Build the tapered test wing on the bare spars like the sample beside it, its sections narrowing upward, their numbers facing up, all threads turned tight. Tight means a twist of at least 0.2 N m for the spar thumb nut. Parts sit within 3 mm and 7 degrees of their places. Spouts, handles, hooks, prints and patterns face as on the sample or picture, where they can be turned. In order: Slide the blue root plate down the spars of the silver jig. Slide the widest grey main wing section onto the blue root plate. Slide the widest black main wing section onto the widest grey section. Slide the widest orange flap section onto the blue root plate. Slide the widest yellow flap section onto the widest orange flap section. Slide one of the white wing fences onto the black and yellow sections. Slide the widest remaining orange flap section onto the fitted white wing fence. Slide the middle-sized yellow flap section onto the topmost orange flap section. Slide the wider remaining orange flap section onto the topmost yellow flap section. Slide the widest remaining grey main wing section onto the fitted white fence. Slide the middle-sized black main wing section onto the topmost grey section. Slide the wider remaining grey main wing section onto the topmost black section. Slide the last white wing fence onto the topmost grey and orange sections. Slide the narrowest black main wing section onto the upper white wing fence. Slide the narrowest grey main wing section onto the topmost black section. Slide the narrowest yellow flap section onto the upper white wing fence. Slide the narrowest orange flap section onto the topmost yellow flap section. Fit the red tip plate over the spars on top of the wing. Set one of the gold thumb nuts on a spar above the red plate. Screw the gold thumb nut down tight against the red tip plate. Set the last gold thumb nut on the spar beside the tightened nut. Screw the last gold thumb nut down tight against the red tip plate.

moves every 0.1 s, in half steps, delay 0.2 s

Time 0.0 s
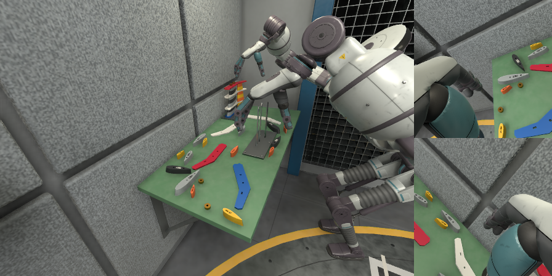C530 R562555521500600500402500520119t521486652i530630654m506630655e642551603 L544566378500600500598500480119t521514652i530370654m506370654e631581305

hold
R500496500 L500496500
R502488500e486510495 L502488500e491500504
R502476500e478512493 L502476500e487496507
R502466500e479500491 L500466500e487484507
R502458500e482488488 L502458500e488476509
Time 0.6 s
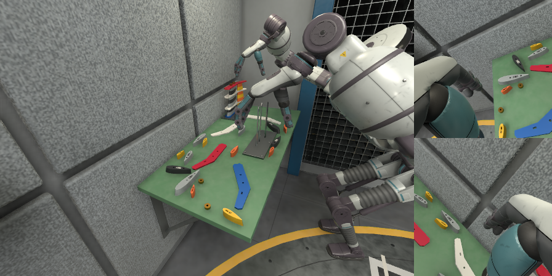C530 R562553521500600500402500520119t521486652i530630654m506630655e641552602 L544564378500600500598500480119t521514652i530370654m506370654e630581306

R502452500e482486486 L504450499e481478513
R500454500e487482489 L500454500e485476512
R500458500e489478490 L498458500e490470509
R500458500e491476490 L500456500e494468508
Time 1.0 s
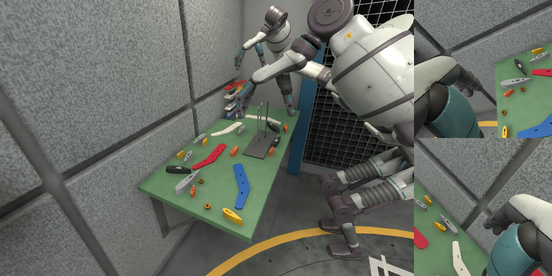C530 R563543520499600500402499520119t521486652i530630654m506630655e637550600 L545553378500600500598500480119t521514652i530370654m506370654e627577308

R500460500e494474491 L500458500e494470508
R500460500500500502500e496472493 L500460502500500502500e495470505
R500460498e496472493 L500460502e494468508
R500460500e494472491 L500460500e494468508
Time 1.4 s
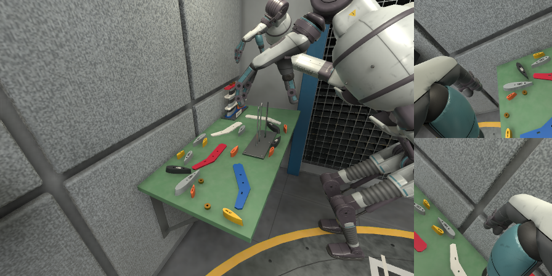C530 R563534521499600500402499520119t521486652i530630654m506630655e635545598 L545544378500600500598500480119t521514652i530370654m506370654e624570310

R500460500e494470491 L500460500e494466508
R500454500e493468489 L500454500e492462508
R500454500e493468489 L500454500e492462510
R500456500e496466491 L500456500e494464508
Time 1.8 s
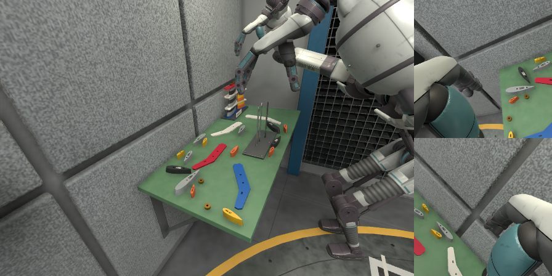C530 R563525520499600500402499520119t521486652i530630654m506630655e634539596 L545535378500600500598500480119t521514652i530370654m506370654e623563312

R500456500e496466491 L500456500e494462508
R500454500e496466491 L500454500e494462508
R500456500e495466489 L500454500e492462510
R500456500e495468489 L500456500e494462510
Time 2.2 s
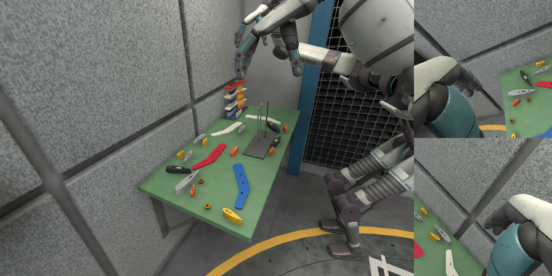C530 R563514520499600500402499520119t521486652i530630654m506630655e633532594 L545525378500600501598501480119t521514652i530370654m506370654e622555313

R498456500e495470489 L498456500e494462510
R498462500e495474489 L498462500e496466509
R498472500500500498500e498478492 L498472500e501468506
R498484500e501484496 L498482500498500499500e501480504
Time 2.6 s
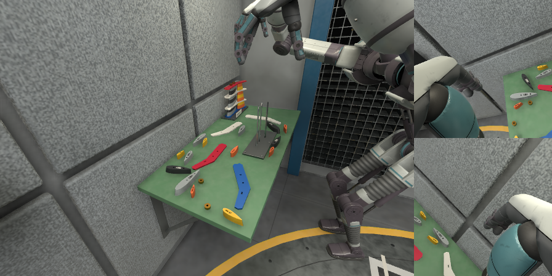C530 R562505521499600500402499520119t521486652i530630654m506630655e632525592 L545515378500600501598501480119t521514652i530370654m506370654e621547315

R496496501 L498494500e494496508
R496504501 L498502500e493508506
hold
L500498500
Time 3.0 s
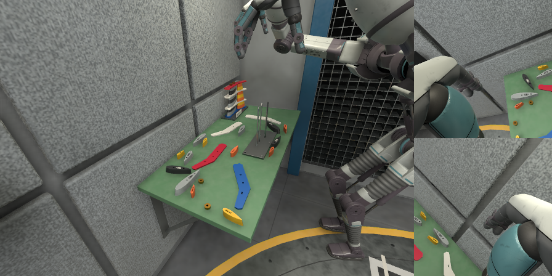C530 R562502521500600500402500520119t521486652i530630654m506630655e632522591 L544513378500600500598500480119t521514652i530370654m506370654e620543317

hold
hold
B499502498
B497506494
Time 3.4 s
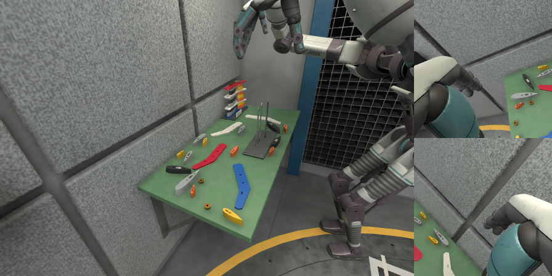C530 R562502521500600500402500520119t521486652i530630654m506630655e632522590 L544513378500600499598500480119t521514652i530370654m506370654e620543317

B493511488
B490517482
B487523477
B485528472
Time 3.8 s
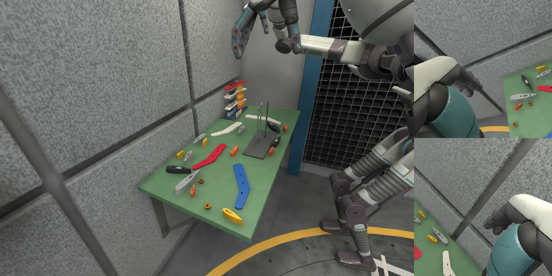C530 R564503522500600500403500523119t521486652i530630654m506630655e635522590 L543513380500600499597499477119t521514652i530370654m506370654e618543316

B483531469
B481534466
B481536464
B481536462
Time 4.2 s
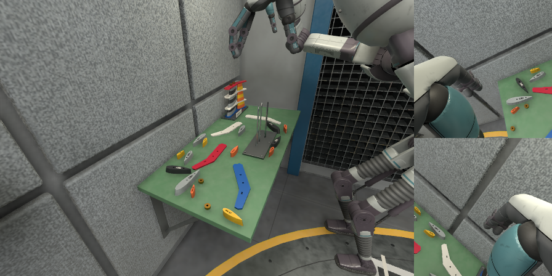C530 R575502521499600500405499531119t521486652i530630654m506630655e650522584 L541513381500600499595500469119t521514652i530370654m506370654e611543313

B480536463
B481535464
B482533466
B484530470
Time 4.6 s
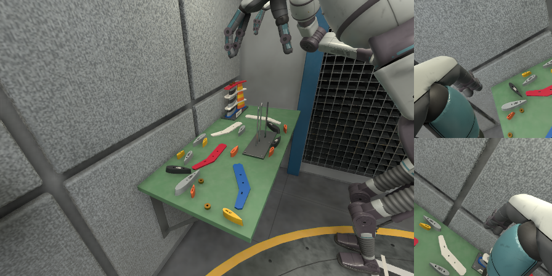C530 R588502520499600500409499541119t521486652i530630654m506630655e669522574 L539513385500600499591500458119t521514652i530370654m506370654e601543309

B486526474
B488521478
B491515483
B494510490
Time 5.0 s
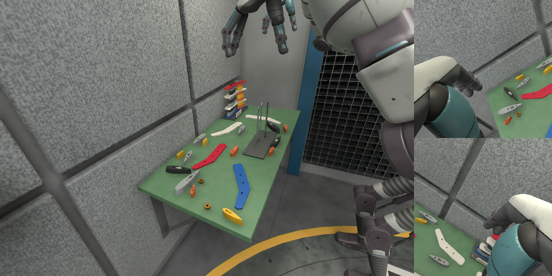C530 R598502518499600500413499549119t521486652i530630654m506630655e684522565 L537513388500600500587500451119t521514652i530370654m506370654e592543307

B498504496
hold
hold
hold
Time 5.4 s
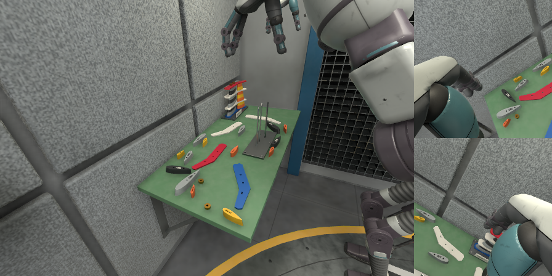C530 R601502518499600500414499552119t521486652i530630654m506630655e690522561 L537513389500600500586500448119t521514652i530370654m506370654e588543307

hold
hold
hold
hold
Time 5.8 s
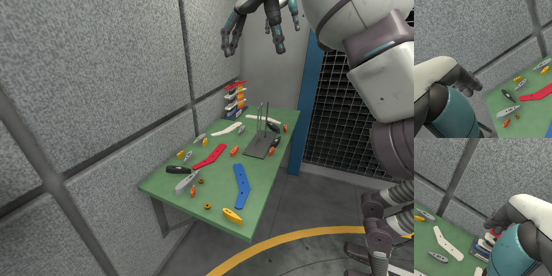C530 R601502518499600500414500552119t521486652i530630654m506630655e690522561 L537513390500600499586500448119t521514652i530370654m506370654e588543307

hold
hold
Li499500500m500506500
Li496500500m500535495
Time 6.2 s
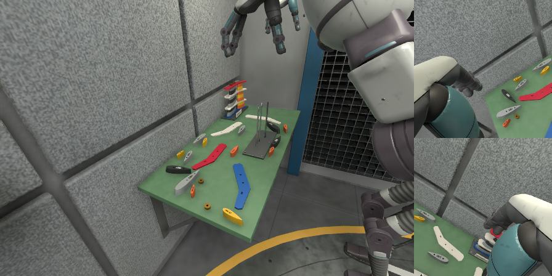C530 R601502518499600500414500552119t521486652i530630654m506630655e690521561 L537513390500600499586500448119t521514652i530370654m506370654e588543307

Li494500499m501565471
Li493500499m502564449
Lm503539446
Lm502514466
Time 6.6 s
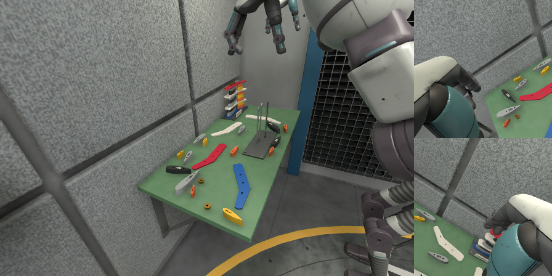C530 R601502518499600500414499552119t521486652i530630654m506630655e690521561 L537513389500600499586500448098t521514652i525371653m506421639e588543307

hold
Lm500501496
hold
hold
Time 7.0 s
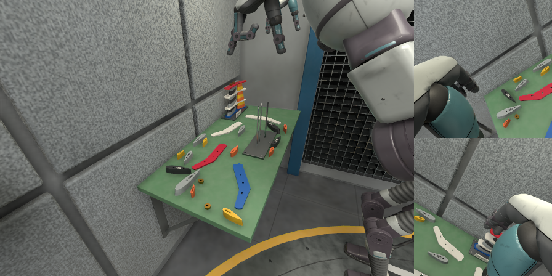C530 R601502518499600500414499552119t521486652i530630654m506630655e690521561 L537513389500600499586500448085t522514652i522370653m509446594e588543307

hold
Ri498500500m500488500
Ri495500500m500458491
Ri493500499m501433464
Ri494500499m503440445
Rm501466453
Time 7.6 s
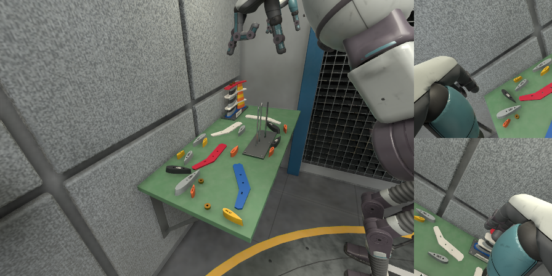C530 R601502518499600500414499552109t521486652i527629653m506602651e690521561 L537513389500600499586500448086t522514652i522370653m508445593e588543307

Rm500490474
Rm501497491
Rm501500494
hold
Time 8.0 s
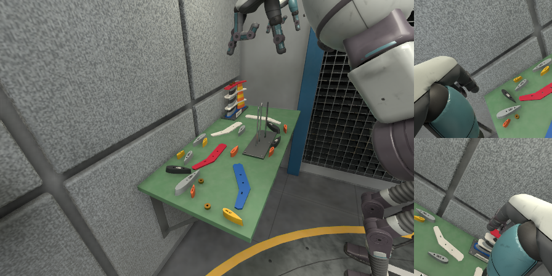C530 R601502518499600500414499552085t521486652i522629653m508555597e690521561 L537513389500600499586500448086t522514652i522370653m508445593e588543307

Rm500500498
Rt500501500i499493502 Lt500499500i500508502
R502510501498502500500t500504501i499488502e514498507 L499512502500506500500t500496501i500512502e507498488
R503526503t500507502i500486502e533494516 L497526505500514500500t500493501i500514501e517496471
